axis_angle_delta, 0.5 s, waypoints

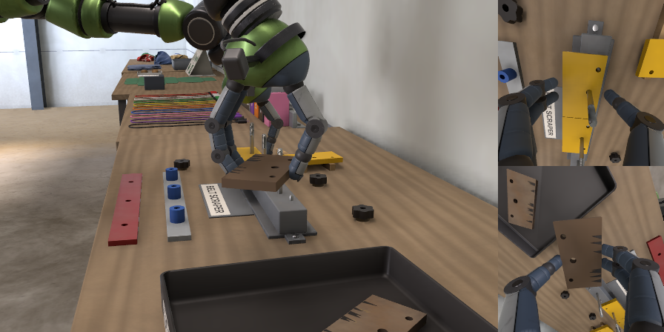R 421 -338 135, 0 1 -100, -87 48 1, 52, tips 0 -34 145, 12 35 147, -12 35 146. L 467 71 61, -3 -1 -100, 100 1 -3, 68, tips 0 43 145, 12 -42 147, -12 -41 147. Base. Camera 307 -892 280, 16 95 -25, 98 -17 -1

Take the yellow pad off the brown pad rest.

right position: -3.0 -12.4 -2.1; rotation: -0.03 -0.01 -1.00 19.6; gripper: 3.7; thumb: 0.0 2.4 -0.6; index: 0.0 -2.1 -0.5; middle: 0.0 -2.0 -0.4
left position: 4.4 1.8 7.4; rotation: -0.11 -0.51 0.85 1.1; gripper: 8.1; thumb: 0.0 0.4 0.0; index: 0.0 -0.6 0.0; middle: 0.0 -0.6 0.0
base: 0.0 0.0 0.0
